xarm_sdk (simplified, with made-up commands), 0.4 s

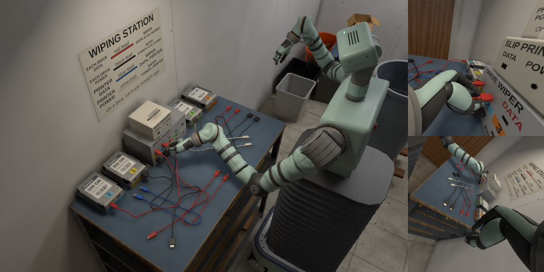R 417 -313 232, 16 -7 -98, 42 91 0, 8, tips 13 25 105, 13 54 105, 5 36 62. L 621 328 89, 88 7 -48, 7 -100 -1, 2, tips 9 -29 104, 13 -50 106, 5 -37 59. Base. Camera -30 1049 1132, 38 -59 -71, -84 -54 0
right.set_servo_cartesian([417.2, -312.9, 232.1, 179.9, 10.2, 155.1])
right.set_gripper_position(81)
right.move_thumb(12.9, 24.8, 104.6)
right.move_index(12.7, 53.7, 105.4)
right.move_middle(5.3, 36.4, 62.3)
left.set_servo_cartesian([620.7, 328.5, 88.9, -179.0, -61.4, 3.3])
left.set_gripper_position(22)
left.move_thumb(8.5, -28.8, 103.7)
left.move_index(12.9, -50.3, 106.2)
left.move_middle(5.4, -36.7, 59.4)
base.move(0.0, 0.0, 0.0)

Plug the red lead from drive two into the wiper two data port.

right.set_servo_cartesian([418.3, -312.8, 231.7, 180.0, 10.1, 155.1])
right.set_gripper_position(84)
right.move_thumb(12.7, 24.8, 104.6)
right.move_index(12.7, 54.3, 105.4)
right.move_middle(5.3, 36.5, 62.4)
left.set_servo_cartesian([623.3, 329.1, 87.5, -178.9, -61.3, 2.7])
left.set_gripper_position(1)
left.move_thumb(13.4, -33.7, 103.0)
left.move_index(14.1, -41.5, 103.7)
left.move_middle(5.4, -36.7, 57.7)
base.move(0.2, 0.0, 0.0)
